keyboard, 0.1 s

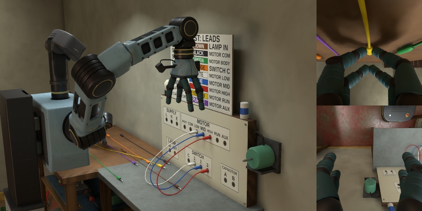R 71 247 1217, 0 100 0, -47 0 88, 112, tips 19 -66 131, 19 66 131, -19 66 131, -19 -66 131. L -398 660 2270, -48 64 59, -78 0 -63, 6, tips 19 11 131, 19 -11 131, -19 -6 129, -19 6 129. Base. Camera 691, -1 20 98, 100 3 0

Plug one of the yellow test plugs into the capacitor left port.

L> z2 thumb 0 3 0 index 0 -4 1 middle 0 -3 1 ring 0 3 1
